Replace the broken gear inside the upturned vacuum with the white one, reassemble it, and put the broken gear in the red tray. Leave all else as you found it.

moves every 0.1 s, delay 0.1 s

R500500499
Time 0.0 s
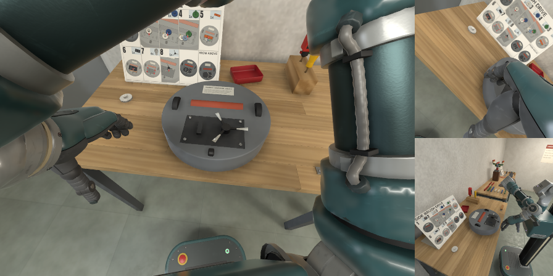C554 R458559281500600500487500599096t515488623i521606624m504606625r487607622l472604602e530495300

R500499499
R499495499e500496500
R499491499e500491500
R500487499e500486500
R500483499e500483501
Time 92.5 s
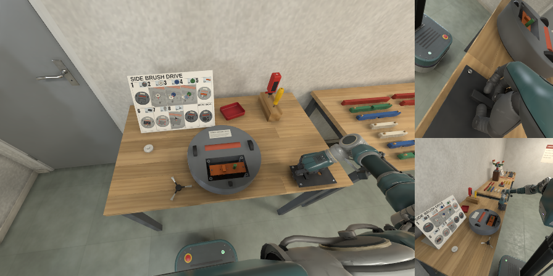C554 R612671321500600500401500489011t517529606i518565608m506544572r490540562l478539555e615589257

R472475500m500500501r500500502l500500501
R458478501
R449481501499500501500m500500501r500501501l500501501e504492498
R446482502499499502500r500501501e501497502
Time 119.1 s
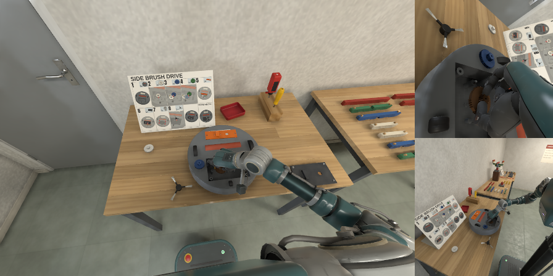C554 R517658324501598519408493539003t518533606i519558608m507545565r490542557l478541552e601610255

R490472502
R483467505
R470475511
R458487515
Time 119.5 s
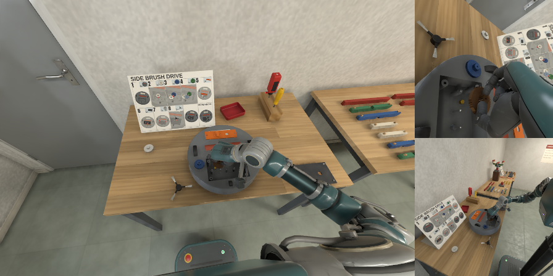C554 R513647326500598519408493539003t518533606i519558608m507545565r490542558l478541553e600609260

R451495518
R449498519i500496498
R449499518e450515526
R449500518t500503498r500500499l501500499e450511524
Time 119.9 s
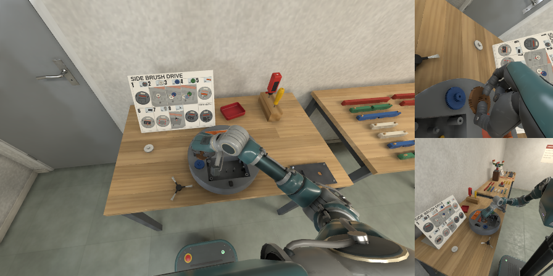C554 R494644334501598518408493539003t518533606i519558608m507545565r490542559l478541553e582618273

R450502518i501495498m500500499e452506522
R452505518t500504497i501494497m500500498r500501498l500501498
R456516516t500505497
R460527514t500506497i501493496
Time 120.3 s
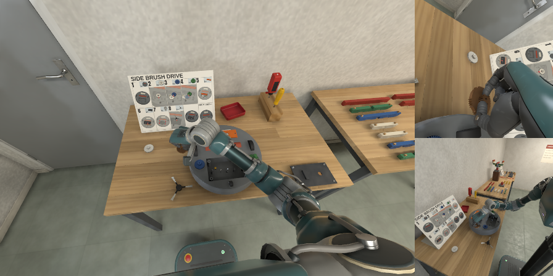C554 R473645342501598518408494539003t518533606i518558608m507545565r490542557l478541552e561621283

R464535514
R465538514m500500499
R465540513r500500499
R467539512
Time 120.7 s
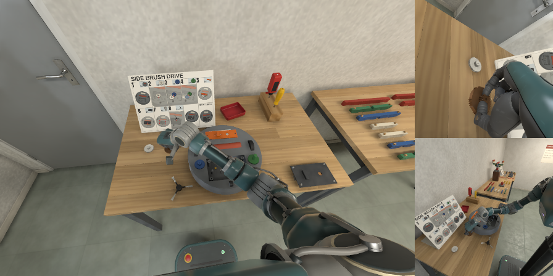C554 R457659349501598518408494538003t518533606i518558608m507545563r490543557l478542551e546622286

R473535509
R482529507
R491519504
R498511500
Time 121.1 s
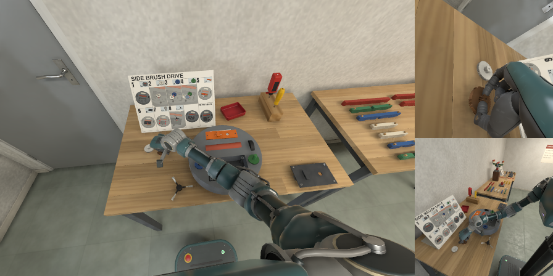C554 R446673353501598518408494538003t518533606i518558608m507545563r490543556l478542551e533620287

R500505498t500504498i501494497r500501500
Rt500502499i501496498
R500500499t500501499m500500501r500500501l501499501
Rm500500502r500499502
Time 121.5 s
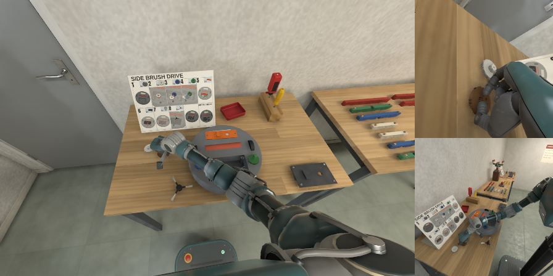C554 R445677353501598519408493538003t518533606i518558608m507545563r490543556l478542551e531620286

Ri500497499r500499501
Rt500501500i500499500m500500499r500500499l500501500
Rt500499500i500501500
Rt500498500i500501500r500501499
